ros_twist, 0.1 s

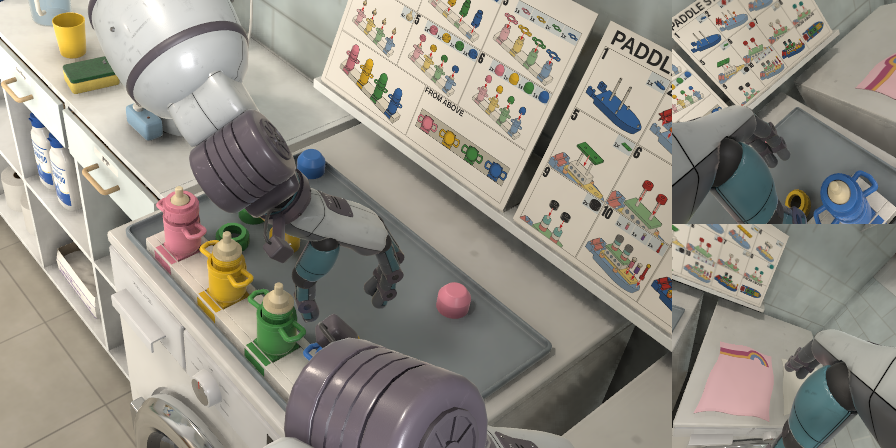R 769 -377 305, 1 0 -100, 100 0 1, 119, tips 21 -14 152, 30 130 154, 6 130 154. L 775 40 148, 1 -1 -100, -99 -15 -1, 66, tips 23 -15 153, 34 -101 155, 9 -102 155. Camera 531 -653 912, 23 71 -66, 96 -26 6

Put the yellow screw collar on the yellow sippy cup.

right_twist: {linear: {x: 0.001, y: 0.000, z: 0.000}, angular: {x: 0.00, y: 0.00, z: 0.00}}
right_gripper: {position: 0.119}
right_thumb: {thumb_x: 0.000, thumb_y: 0.000, thumb_z: 0.000}
right_index: {index_x: 0.000, index_y: 0.000, index_z: 0.000}
right_middle: {middle_x: 0.000, middle_y: 0.000, middle_z: 0.000}
left_twist: {linear: {x: 0.035, y: 0.086, z: -0.115}, angular: {x: 0.06, y: -0.03, z: 1.86}}
left_gripper: {position: 0.066}
left_thumb: {thumb_x: 0.000, thumb_y: 0.000, thumb_z: 0.000}
left_index: {index_x: 0.000, index_y: 0.000, index_z: 0.000}
left_middle: {middle_x: 0.000, middle_y: 0.000, middle_z: 0.000}
